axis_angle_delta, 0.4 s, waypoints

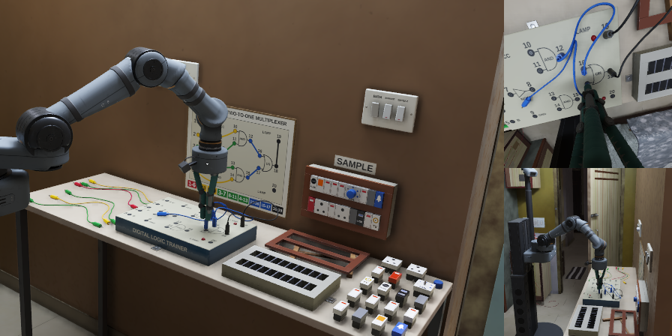R 551 -323 98, 0 0 -100, 44 -90 1, 5. Base. Camera -688 -1132 682, 84 46 -28, 49 -87 7

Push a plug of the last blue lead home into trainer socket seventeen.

position: 0.0 0.0 -1.4; rotation: 0.58 0.81 -0.06 0.3; gripper: 0.0
base: 0.0 0.0 0.0
